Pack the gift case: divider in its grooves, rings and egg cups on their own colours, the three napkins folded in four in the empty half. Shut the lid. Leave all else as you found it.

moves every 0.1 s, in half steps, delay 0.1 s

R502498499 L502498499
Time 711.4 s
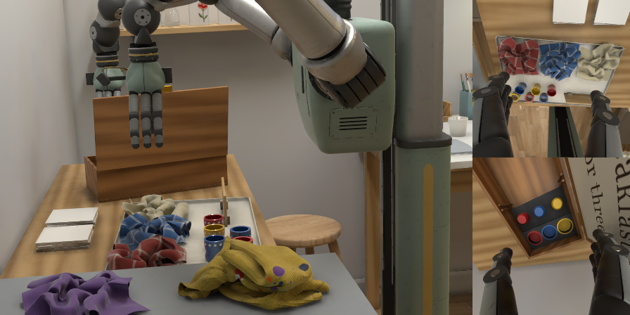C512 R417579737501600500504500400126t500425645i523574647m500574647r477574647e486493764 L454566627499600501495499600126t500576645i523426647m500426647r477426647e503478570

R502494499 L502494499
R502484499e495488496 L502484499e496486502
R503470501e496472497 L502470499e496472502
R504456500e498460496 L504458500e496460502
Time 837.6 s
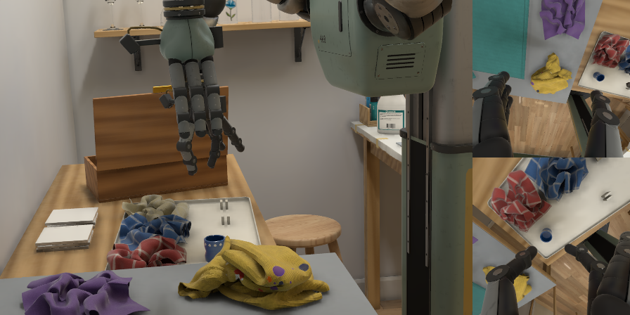C512 R482580604500600500554500584045t500467645i523602629m500530647r477603629e476475671 L482542526500600500478500598126t500576645i523426647m500426647r477426647e555457517

R515566481
R510568490
R507560492
R506544494
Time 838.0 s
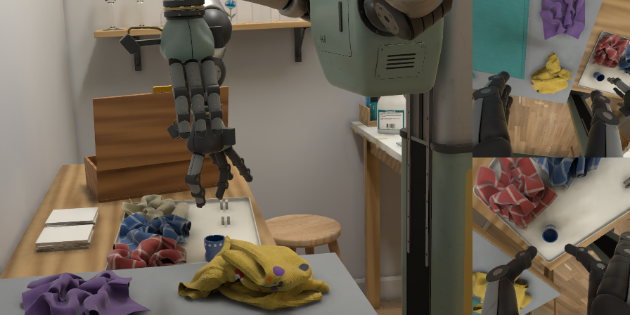C512 R486595598500600500554500584045t500467645i523602629m500530647r477603629e476486662 L482542526500600500478500598126t500576645i523426647m500426647r477426647e555457517

R505530497
R504516500
hold
hold
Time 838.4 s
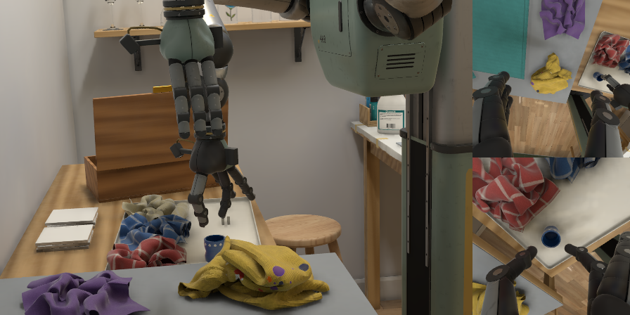C512 R486602597500600500554500584045t500467645i523602629m500530647r477603629e476491660 L482542526500600500478500598126t500576645i523426647m500426647r477426647e555457517

hold
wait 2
R500498504
hold
hold
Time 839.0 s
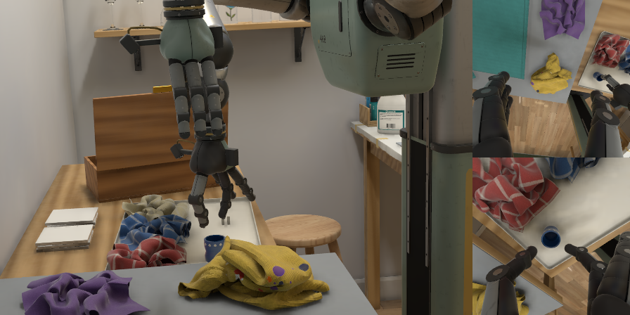C512 R486602597500600500554500584045t500467645i523602629m500530647r477603629e476491660 L482542526500600500478500598126t500576645i523426647m500426647r477426647e555457517

hold
R501502502t500497500m500504500
R501508502t500496500m500505500
R503514501
R504520503
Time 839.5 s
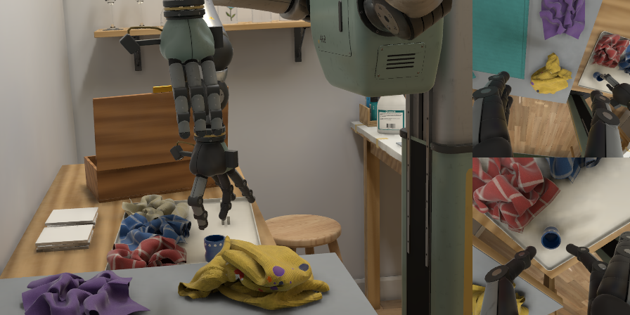C512 R486604597500600500554500584050t500465645i523602629m500533647r477603629e476492660 L482542526500600500478500598126t500576645i523426647m500426647r477426647e555457517

R504526503t500499500
R503528501
R501524502
R501522502
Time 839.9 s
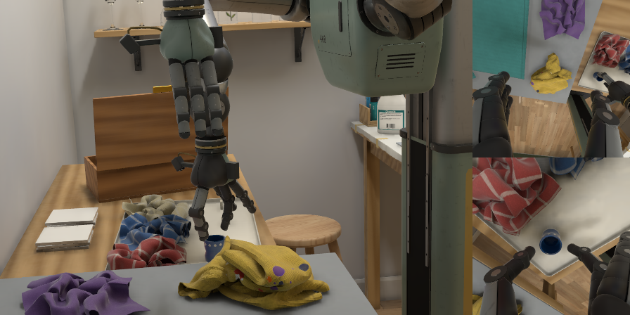C512 R487609597500600500554500584053t500464645i523602629m500535647r477603629e476495658 L482542526500600500478500598126t500576645i523426647m500426647r477426647e555457517

R501520502
R502514504
R502508504
R501506502
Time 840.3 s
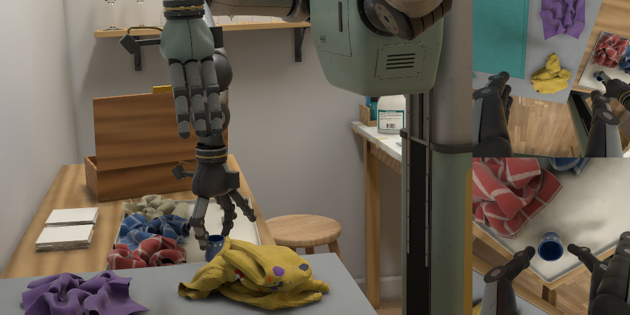C512 R487613597500600500554500584053t500464645i523602629m500535647r477603629e476498658 L482542526500600500478500598126t500576645i523426647m500426647r477426647e555457517

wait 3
Rt500503500m500496500
Rt500505500m500495500
Rm500494500
Rt500505500m500494500
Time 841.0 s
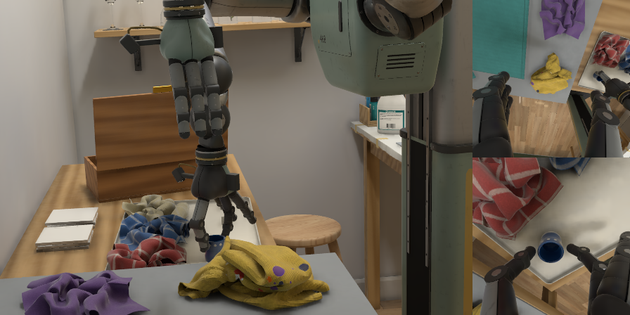C512 R487614597500600500554500584049t500466645i523602629m500532647r477603629e476499658 L482542526500600500478500598126t500576645i523426647m500426647r477426647e555457517

Rt500505500m500494500
Rt500505500m500494500
Rt500505500m500494500
Rt500502499m500495498r500499501
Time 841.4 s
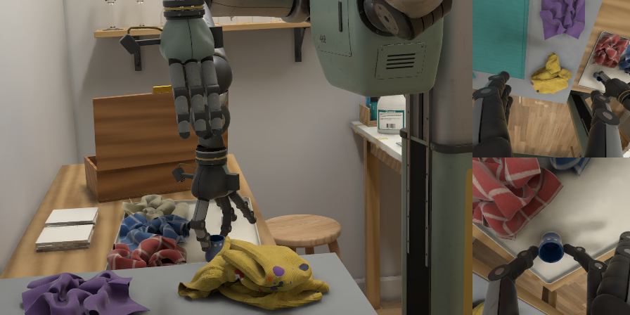C512 R486614597500600500554500584038t500471645i523602629m500526647r477603629e476499658 L482542526500600500478500598126t500576645i523426647m500426647r477426647e555457517

Rt500505499i500498502m500490497r500496504
Rt500509497i500494505m500485494r500494505
Rt500510497m500485495r500494505
Rt500511497i500494505r500494505
